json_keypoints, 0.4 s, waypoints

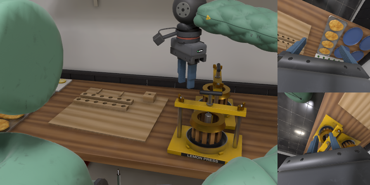R 572 -273 271, 1 -1 -100, 84 54 0, 36. L 697 376 317, 0 0 -100, 0 100 0, 110. Camera -158 -247 582, 89 14 -43, 15 -99 -2
{"right": {"points": [571.1, -271.3, 391.3, 548.2, -287.7, 271.4, 595.5, -257.5, 271.3]}, "left": {"points": [697.0, 376.2, 436.8, 696.8, 441.2, 316.8, 696.7, 311.2, 316.8]}}

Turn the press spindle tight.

{"right": {"points": [568.0, -267.8, 393.0, 545.6, -284.8, 273.0, 591.4, -252.4, 273.0]}, "left": {"points": [696.9, 376.2, 436.6, 696.7, 441.3, 316.6, 696.7, 311.3, 316.5]}}
